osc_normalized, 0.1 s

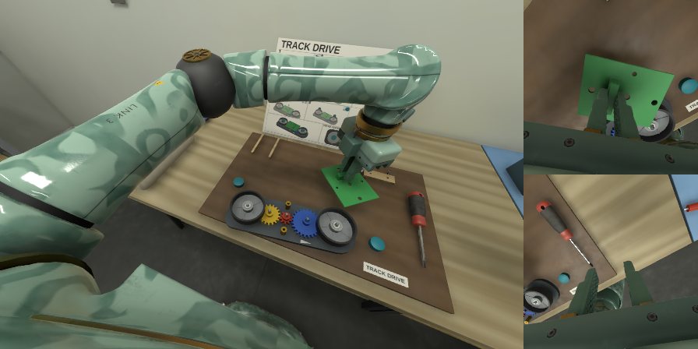R 411 -349 191, 0 0 -100, -34 -94 0, 35. L 499 -67 102, 1 0 -100, -80 -60 0, 10. Base. Camera 177 27 424, 59 23 -78, 36 -93 0

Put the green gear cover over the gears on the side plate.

[0.000, 0.000, 0.000, 0.000, 0.000, 0.000, 0.36, -0.092, 0.060, 0.016, 0.000, -0.001, -0.276, 0.99, 0.000, 0.000, 0.000]
